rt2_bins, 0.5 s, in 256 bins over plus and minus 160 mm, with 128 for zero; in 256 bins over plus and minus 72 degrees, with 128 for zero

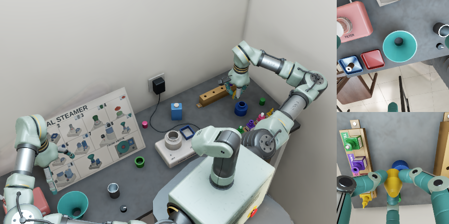R 319 -501 190, 1 0 -100, 66 -75 1, 19, tips 0 -17 146, 15 8 147, -16 9 146. L 515 286 284, 0 0 -100, 0 -100 0, 142, tips 0 82 147, 71 -41 147, -71 -41 147. Base. Camera -239 459 1378, 45 -45 -77, -72 -70 -2

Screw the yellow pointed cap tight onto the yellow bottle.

0 56 62 104 129 128 110 247 128 128 128 128 128 128 128 128 128 128 128 128 128 128 128 0 128 128 128 128 128 128 128 128 128 128 128 128
